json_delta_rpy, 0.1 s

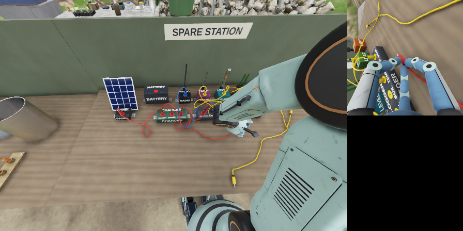R 341 -173 44, 14 -71 -69, -10 68 -72, 8, tips 0 -18 146, 9 2 144, -8 2 144. Base. Head -3 54. Camera 57 206 581, 58 -3 -81, -5 -100 0

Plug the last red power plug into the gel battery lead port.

{"arm": {"position": {"x": 3.6, "y": 17.6, "z": 16.3}, "rotation": {"roll": 1.9, "pitch": -4.1, "yaw": 0.0}, "grip": 0.00}}
